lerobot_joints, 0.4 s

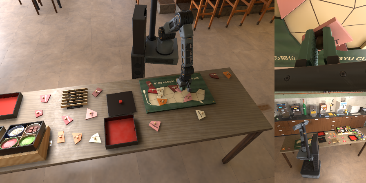R joints 68 36 117 1 27 -5, 208 -368 77, 1 1 -100, -90 -44 -1, 13. Torso joints 564. Base. Camera -50 -1318 1148, -6 63 -77, 100 10 0
{"j1.pos": 68.3, "j2.pos": 36.2, "j3.pos": 117.1, "j4.pos": 1.0, "j5.pos": 26.9, "j6.pos": -5.2, "grip.pos": 13, "t1.pos": 564.4, "forward.pos": 0.0, "left.pos": 0.0, "turn_left.pos": 0.0}

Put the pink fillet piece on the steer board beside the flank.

{"j1.pos": 79.7, "j2.pos": 40.2, "j3.pos": 114.3, "j4.pos": -0.5, "j5.pos": 25.9, "j6.pos": 0.8, "grip.pos": 0, "t1.pos": 564.4, "forward.pos": 0.1, "left.pos": 0.0, "turn_left.pos": 0.0}
